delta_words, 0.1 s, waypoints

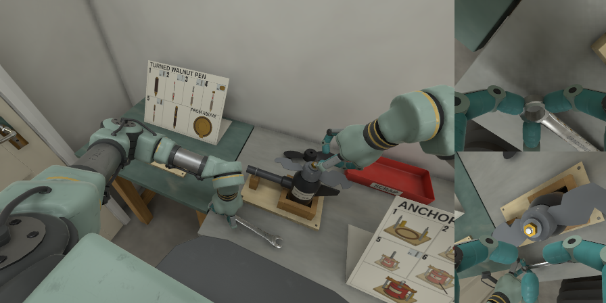R 261 419 343, -21 91 36, 9 38 -92, 28, tips 0 -22 133, 20 11 132, -19 11 132. L -1 669 304, 0 100 0, 66 0 75, 20, tips 0 23 132, 14 -6 131, -15 -7 131. Base. Head 25 48. Camera 698, 0 75 67, 100 0 0

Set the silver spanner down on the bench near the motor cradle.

R left 2 down 3 away 4 tipnear 8 cw 22 tipleft 5 close 1t500500500i499500500m501500500 L right 1 down 21 away 1 tipaway 0 close 15t500481486i493509495m508515489 B500500500 E495499
